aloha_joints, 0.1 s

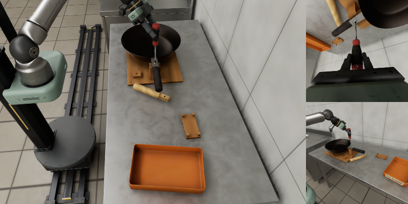R joints -61 65 -107 104 74 58 -20, 618 -45 272, 57 -36 -74, 52 85 -2, 33. Torso joints 442. Base. Camera 519 -885 801, 7 65 -76, 99 -10 0
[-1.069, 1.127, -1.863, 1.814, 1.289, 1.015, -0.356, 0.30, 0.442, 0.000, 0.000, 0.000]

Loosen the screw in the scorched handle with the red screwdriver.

[-1.072, 1.036, -1.811, 1.851, 1.343, 0.985, -0.581, 0.21, 0.441, 0.000, 0.000, 0.000]
